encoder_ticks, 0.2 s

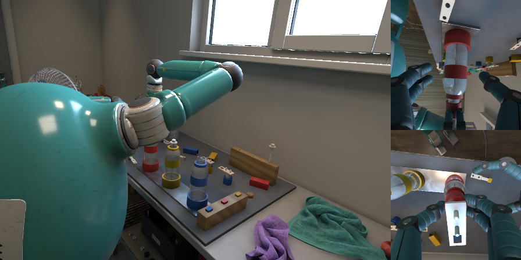R joints 111 70 -80 117 -69 85 -164, 389 -158 213, 0 4 -100, 58 81 3, 26, tips 0 -24 145, 12 21 147, -12 18 146. L joints 84 31 -66 72 -46 71 12, 425 -102 133, -48 -69 -54, 82 -57 -1, 80, tips 0 49 145, 12 -48 147, -12 -48 147. Torso joints 473. Base. Camera -514 -393 510, 95 6 -31, 9 -99 8
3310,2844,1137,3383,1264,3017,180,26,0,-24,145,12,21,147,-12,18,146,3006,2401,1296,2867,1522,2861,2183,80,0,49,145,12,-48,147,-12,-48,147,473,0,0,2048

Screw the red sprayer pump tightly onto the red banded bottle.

3300,2845,1136,3384,1261,3008,174,12,0,7,131,12,-5,136,-12,-5,137,3006,2401,1296,2866,1522,2861,2182,80,0,49,145,12,-48,147,-12,-48,146,473,0,0,2048
